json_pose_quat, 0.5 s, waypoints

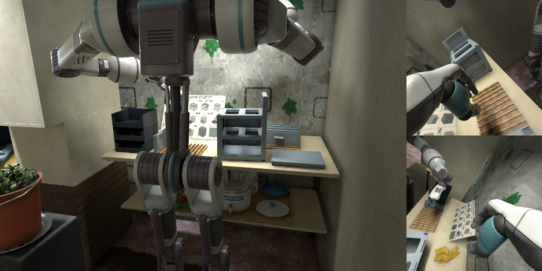R 757 -96 1320, 1 0 -100, 30 95 0, 38, tips 22 29 153, 30 87 155, 6 87 154. L 552 241 971, 0 -1 -100, -3 100 -1, 27, tips 21 -34 153, 30 -81 155, 6 -81 154. Base. Camera -859 -310 1253, 93 26 -27, 26 -96 -3
{"right": {"position": [0.757, -0.096, 1.320], "rotation": [0.003, 0.153, 0.988, 0.001], "gripper": 0.038, "thumb": [0.022, 0.029, 0.153], "index": [0.030, 0.087, 0.155], "middle": [0.006, 0.087, 0.154]}, "left": {"position": [0.552, 0.241, 0.971], "rotation": [0.001, -0.013, 1.000, -0.005], "gripper": 0.027, "thumb": [0.021, -0.034, 0.153], "index": [0.030, -0.081, 0.155], "middle": [0.006, -0.081, 0.154]}, "base": [0.000, 0.000, 0.000]}

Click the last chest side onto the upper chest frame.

{"right": {"position": [0.757, -0.097, 1.319], "middle": [0.006, 0.086, 0.154]}, "left": {"position": [0.550, 0.336, 0.911], "rotation": [0.000, -0.013, 1.000, 0.000], "gripper": 0.026, "index": [0.030, -0.081, 0.154]}}
